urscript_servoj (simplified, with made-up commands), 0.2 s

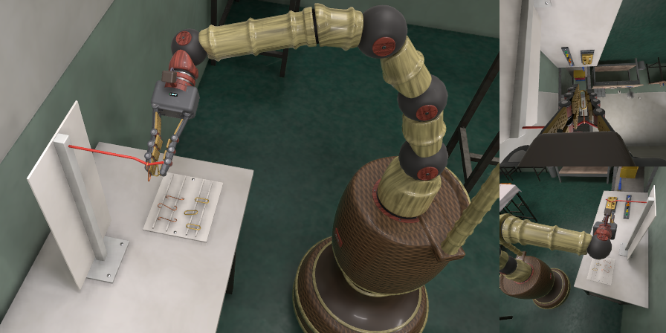R joints 13 19 11 76 68 75 79, 747 88 367, 35 84 -42, -92 39 0, 14. Torso joints 25. Base. Camera 737 744 1138, -18 -62 -76, -98 20 6
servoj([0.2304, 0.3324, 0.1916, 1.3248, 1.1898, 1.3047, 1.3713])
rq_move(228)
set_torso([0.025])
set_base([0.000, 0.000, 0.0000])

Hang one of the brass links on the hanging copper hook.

servoj([0.2254, 0.3365, 0.1900, 1.3199, 1.1897, 1.3014, 1.3760])
rq_move(239)
set_base([0.000, 0.000, 0.0001])
